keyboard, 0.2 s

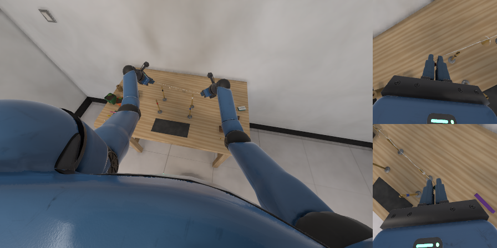R 120 660 627, -34 79 51, 83 0 56, 10. L -261 660 752, 32 78 54, 65 24 -72, 10. Camera 1652, 0 87 50, 100 0 0

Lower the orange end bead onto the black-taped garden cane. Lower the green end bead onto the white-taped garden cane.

R> x10 L> x10
